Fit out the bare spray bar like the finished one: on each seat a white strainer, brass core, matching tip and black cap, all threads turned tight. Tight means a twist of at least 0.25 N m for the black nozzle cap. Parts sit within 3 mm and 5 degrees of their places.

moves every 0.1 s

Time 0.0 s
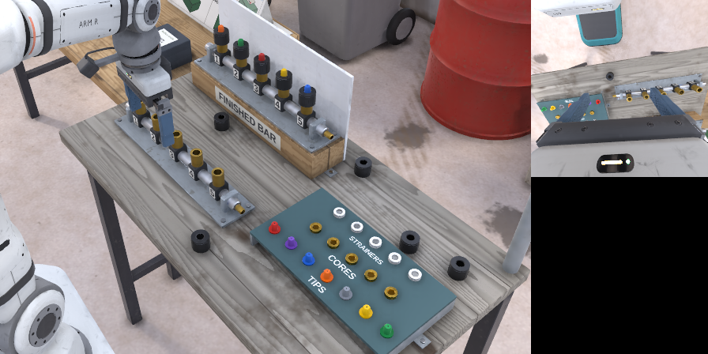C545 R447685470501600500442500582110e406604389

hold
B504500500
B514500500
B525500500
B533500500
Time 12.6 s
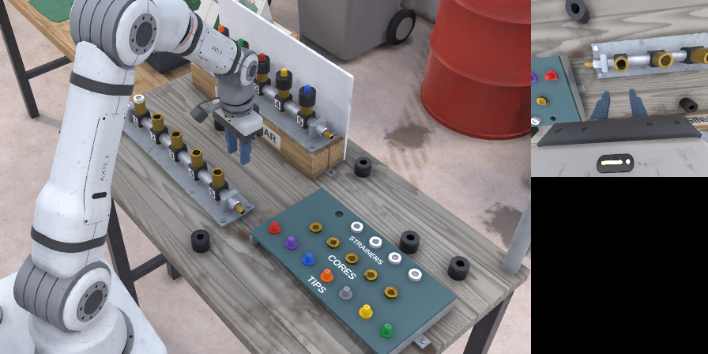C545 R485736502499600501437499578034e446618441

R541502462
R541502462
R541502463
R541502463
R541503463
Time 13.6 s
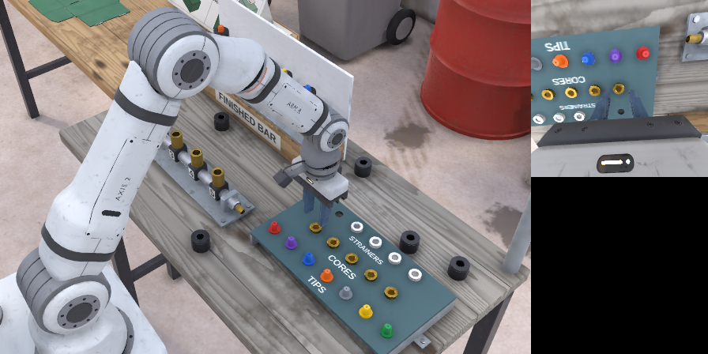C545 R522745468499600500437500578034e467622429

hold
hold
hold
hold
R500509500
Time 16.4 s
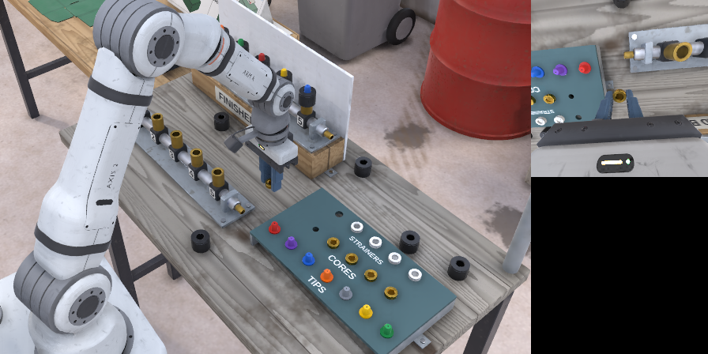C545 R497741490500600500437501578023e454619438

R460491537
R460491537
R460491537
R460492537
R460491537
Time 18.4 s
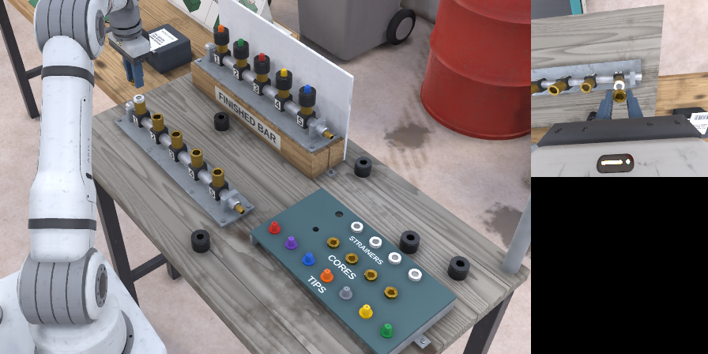C545 R421728560500600500437500578023e420638472

hold
hold
hold
R500509500
R500518500
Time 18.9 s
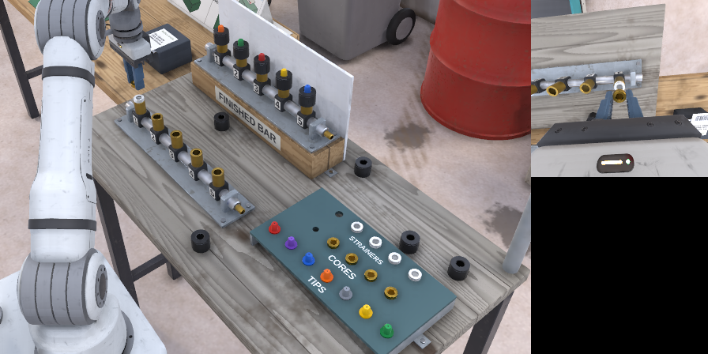C545 R421731560500600500437500578023e420638473

R500521500
R500518500
R500513500
R500510500
R500506500
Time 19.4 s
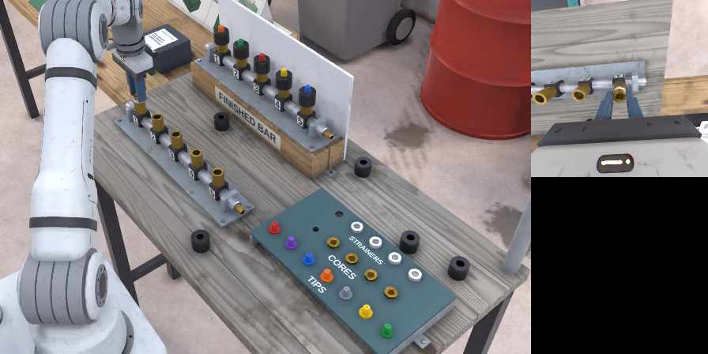C545 R421739560500600500437500578023e420641475

hold
hold
R500501499500500500511
R500500499
hold
hold
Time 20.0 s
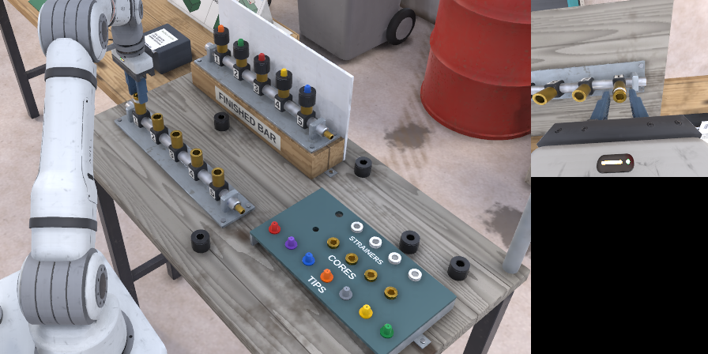C545 R421739560500600500437500578034e420641475

hold
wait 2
R502489498
R506480494500500500490
R516482481
R526490469
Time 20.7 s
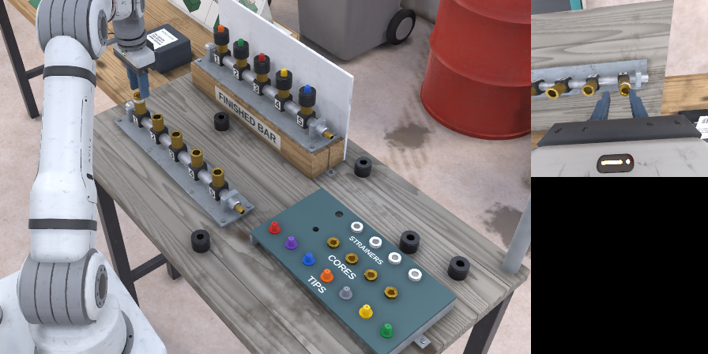C545 R424733556500600500437500578030e422636471

R533496461
R535499458
R536500457
R536501457
R536501457
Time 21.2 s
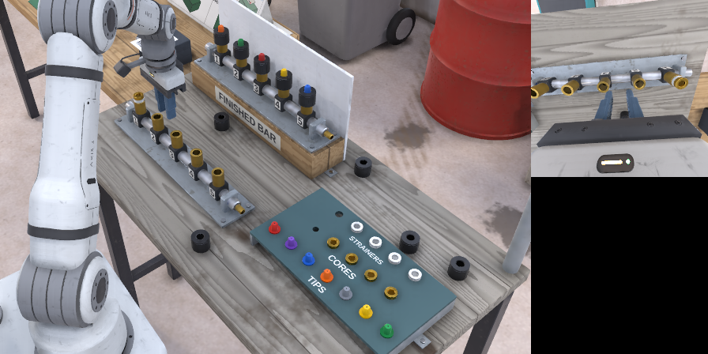C545 R443732534499600501437499578024e430624456

R536501457
R536500457
R536500457
R536501457
R536501457
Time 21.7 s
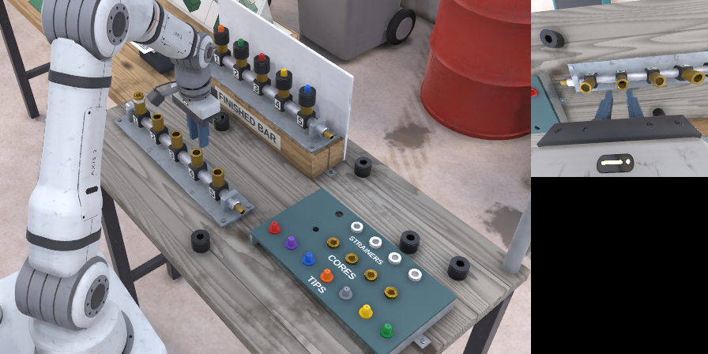C545 R463733511499600501437499578024e437616442

R536501457
R536501458
R536501458
R536501457
R536501457
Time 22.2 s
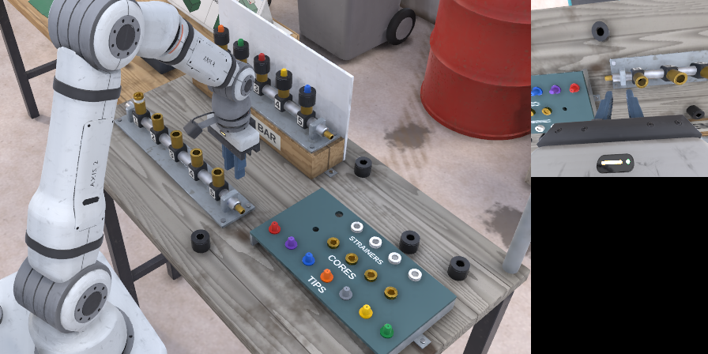C545 R483734488499600501437499578024e443613430

R536501458
R537501458
R537500458
R536500458
R536501458
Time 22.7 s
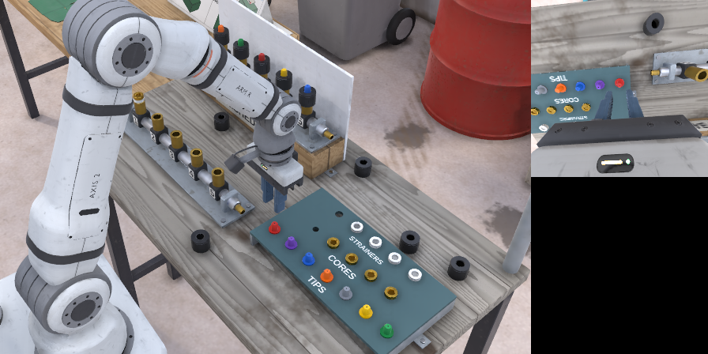C545 R503734464499600501437499578024e450612421

R537502457
R537503458
R536506459
R534511461
R526516471
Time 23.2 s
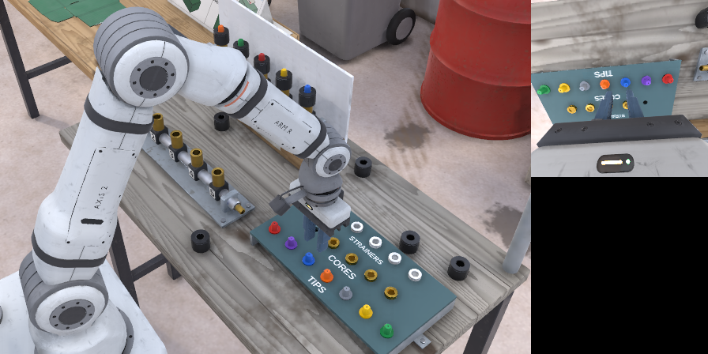C545 R522737442499600500437499578024e461614414

R516519482
R508512493
hold
R500500500
hold
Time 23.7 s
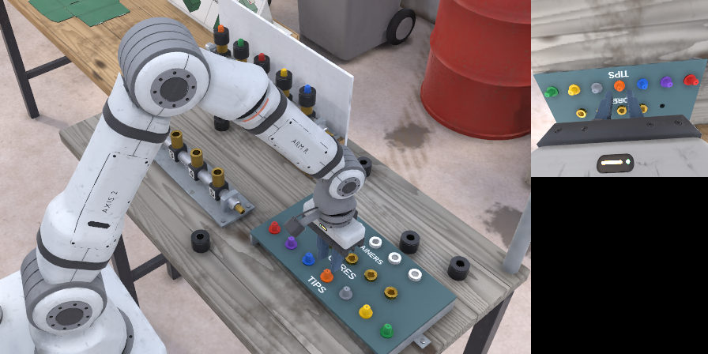C545 R526742437500600500437500578024e466617414

R500501500
R500507500
R499514500
R499517500
R500516500
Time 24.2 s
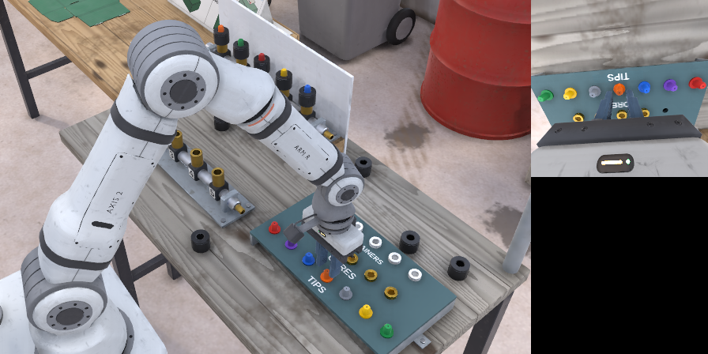C545 R526747437500600500437500578024e469618415

R500513500
R500510500
R499506500
hold
hold
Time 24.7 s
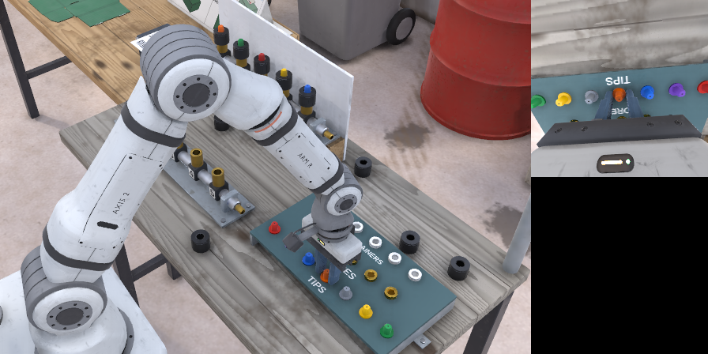C545 R526752437500600500437500578024e472621416

R500499499500500500476
hold
R500500500
hold
hold
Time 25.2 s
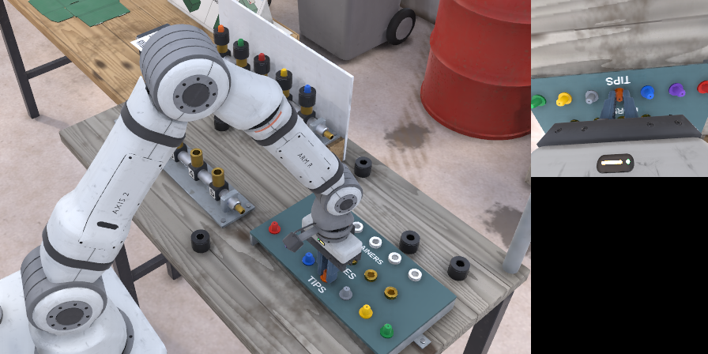C545 R526752437500600500437500578013e472620416

hold
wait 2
R500488500
R499477502
R491475510
R482479521
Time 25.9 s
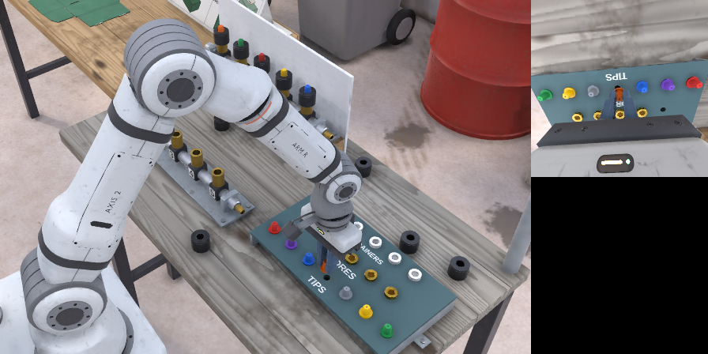C545 R525745439500600500437500578012e466617415

R474485531
R468490537
R466492540
R466493540
R466494540
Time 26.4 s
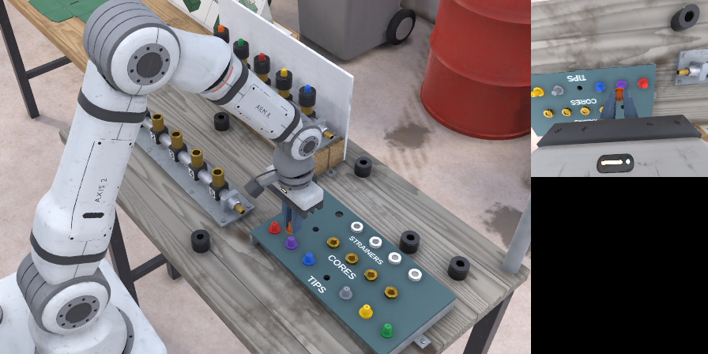C545 R508739458500600499437501578012e455613421

R466493540
R466493540
R466493541
R466493541
R466493541
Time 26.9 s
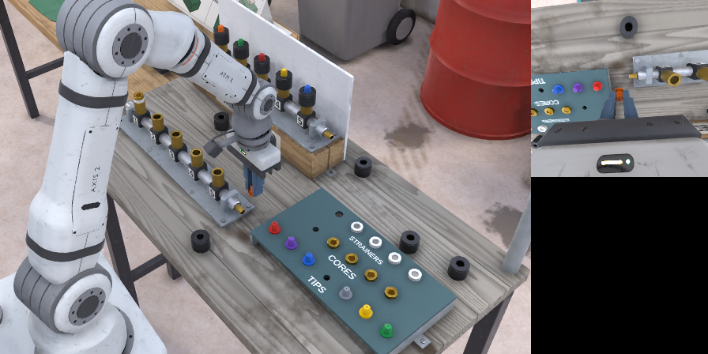C545 R489735480500600500437501578012e446612428

R466494540
R467494541
R466494541
R466493541
R466493541
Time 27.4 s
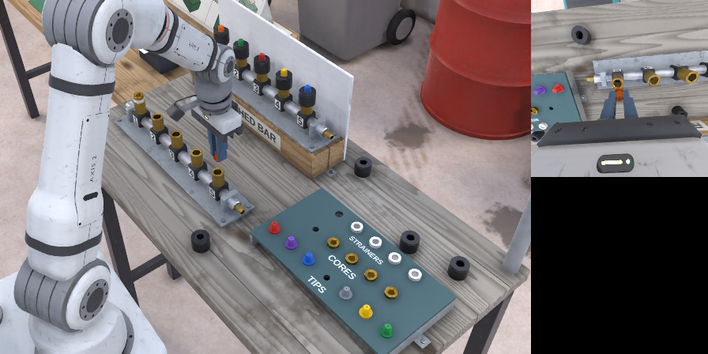C545 R470731502500600500437500578012e439614437

R466493541
R466493540
R467494540
R467493541
R466493541
